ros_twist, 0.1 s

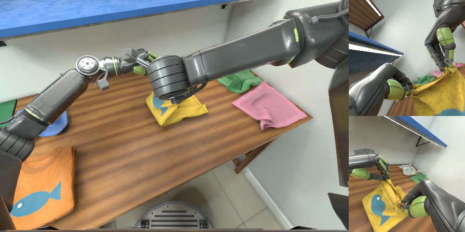R 461 -2 157, 27 14 -95, 85 -51 17, 0, tips 14 37 125, 21 50 126, 1 51 126, -12 48 122, -28 49 110. L 564 57 157, 21 -71 -67, -32 60 -73, 0, tips 15 -42 124, 22 -54 127, 4 -54 125, -13 -47 122, -28 -49 110. Base. Head 0 52. Camera 98 1 487, 62 0 -78, 0 -100 0

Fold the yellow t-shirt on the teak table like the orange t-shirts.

right_twist: {linear: {x: 0.041, y: -0.091, z: -0.051}, angular: {x: 0.12, y: 0.17, z: 0.01}}
right_gripper: {position: 0.000}
right_thumb: {thumb_x: 0.000, thumb_y: 0.000, thumb_z: 0.000}
right_index: {index_x: 0.000, index_y: 0.000, index_z: 0.000}
right_middle: {middle_x: 0.000, middle_y: 0.000, middle_z: 0.000}
right_ring: {ring_x: 0.000, ring_y: 0.000, ring_z: 0.000}
right_little: {little_x: 0.000, little_y: 0.000, little_z: 0.000}
left_twist: {linear: {x: 0.043, y: -0.090, z: -0.049}, angular: {x: 0.37, y: 0.21, z: 0.03}}
left_gripper: {position: 0.000}
left_thumb: {thumb_x: 0.000, thumb_y: 0.000, thumb_z: 0.000}
left_index: {index_x: 0.000, index_y: 0.000, index_z: 0.000}
left_middle: {middle_x: 0.000, middle_y: 0.000, middle_z: 0.000}
left_ring: {ring_x: 0.000, ring_y: 0.000, ring_z: 0.000}
left_little: {little_x: 0.000, little_y: 0.000, little_z: 0.000}
cmd_vel: {linear: {x: 0.000, y: 0.000}, angular: {z: 0.00}}
head: {pan: 0.00, tilt: 0.00}
